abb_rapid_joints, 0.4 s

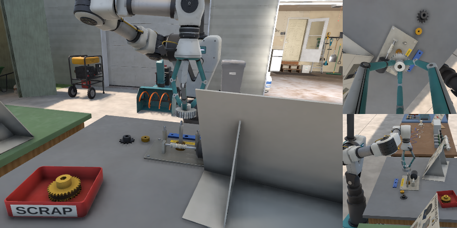R joints 118 17 -89 120 110 -86 -86, 438 80 159, 0 0 -100, -99 -15 0, 28, tips 0 -21 199, 17 10 199, -17 10 199. Torso joints 245. Base. Camera 1068 273 340, -89 -34 -31, -37 93 3
MoveAbsJ [118.0,17.3,-89.1,119.9,110.2,-86.4,-86.3], vmax, fine, tool0;
g_MoveTo 27.7;
Set_thumb [0.0,-20.6,198.6];
Set_index [17.0,10.4,198.8];
Set_middle [-17.5,10.4,198.6];
Set_torso [244.6];
Set_base [0.0,0.0,0.0];

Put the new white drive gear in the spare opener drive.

MoveAbsJ [116.7,18.2,-90.2,119.5,108.3,-86.5,-88.5], vmax, fine, tool0;
g_MoveTo 12.7;
Set_thumb [0.0,-14.4,197.0];
Set_index [8.8,5.2,195.9];
Set_middle [-10.3,6.0,196.4];
Set_base [0.0,0.1,0.0];
